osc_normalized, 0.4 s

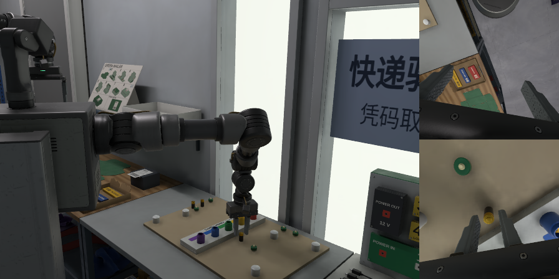R 232 -663 50, 0 0 -100, -10 99 0, 30. L 456 28 540, 0 0 -100, 0 100 0, 110. Base. Camera -973 -303 737, 95 -19 -25, -19 -98 0

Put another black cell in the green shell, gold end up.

[-0.002, -0.005, 0.002, -0.008, 0.011, 0.000, 0.78, 0.000, 0.000, 0.000, 0.000, 0.000, 0.000, -1.00, 0.000, 0.000, 0.000]
